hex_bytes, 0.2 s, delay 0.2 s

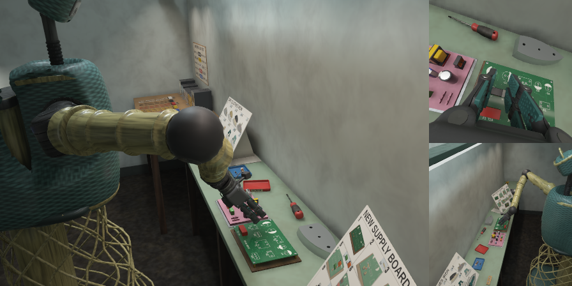R 98 685 1156, 60 79 15, 24 0 -97, 27. Camera 778, -2 34 94, 100 7 0

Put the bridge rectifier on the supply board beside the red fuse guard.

7CB839843800800800DA9
